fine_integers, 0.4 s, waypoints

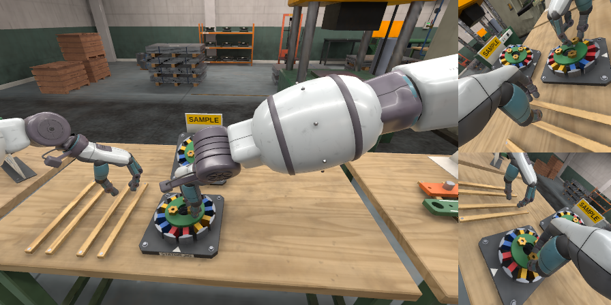R 644 135 88, -2 1 -100, 84 55 -1, 9, tips 23 36 153, 24 76 155, 9 56 79. L 720 372 76, 0 0 -100, -64 77 0, 31, tips 22 -32 153, 34 -83 155, 9 -84 154. Base. Head 4 32. Camera 238 7 519, 85 6 -53, 7 -100 0
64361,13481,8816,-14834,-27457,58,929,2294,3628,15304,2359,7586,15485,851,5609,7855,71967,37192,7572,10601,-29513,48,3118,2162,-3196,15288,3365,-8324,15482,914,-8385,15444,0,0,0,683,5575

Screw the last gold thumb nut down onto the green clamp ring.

64389,13474,9052,-14912,-27455,111,0,2810,7323,13803,3031,4155,13904,847,5511,7931,72005,37161,7579,10549,-29566,70,3223,2142,-3171,15324,3366,-8437,15488,912,-8341,15461,-1,14,5,676,5583
